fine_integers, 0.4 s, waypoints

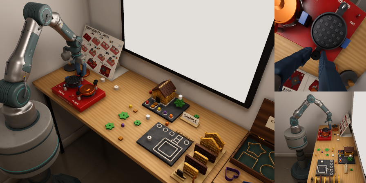R 529 240 102, -1 -1 -100, -31 95 0, 26. Base. Camera -185 -1105 1139, 53 56 -63, 73 -68 0
52868,23979,10229,4990,-30949,63,2570,0,0,0

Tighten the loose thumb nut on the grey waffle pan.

53627,23964,10085,-3650,-31113,204,1063,2,4,3
